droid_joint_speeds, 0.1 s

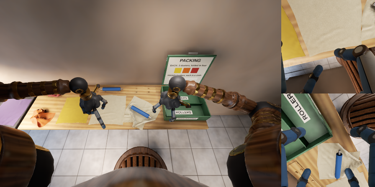R joints 62 64 -105 136 -119 99 152, 446 -183 172, 0 -1 -100, -24 97 -1, 151, tips 0 -86 179, 85 0 179, 0 85 179, -87 0 179. L joints 72 89 -117 137 -112 73 8, 438 306 167, 0 0 -100, 50 -87 0, 49, tips 0 35 179, 146 0 158, 0 -34 179, -146 0 157. Torso joints 461. Base. Head 0 56. Camera 107 1 873, 56 0 -83, 0 -100 0

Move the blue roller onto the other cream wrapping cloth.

[-0.24, -0.07, 0.02, -0.11, -0.05, 0.02, 0.13, 0.26, 0.000, -0.022, 0.000, 0.000, 0.000, 0.000, 0.000, 0.000, 0.000, 0.011, 0.000, 0.000, 0.00, 0.00, 0.00, 0.00, 0.00, 0.00, 0.00, 0.75, 0.000, 0.000, 0.000, 0.000, 0.000, 0.000, 0.000, 0.000, 0.000, 0.000, 0.000, 0.000, 0.000, 0.000, 0.000, 0.00, 0.00, 0.00]
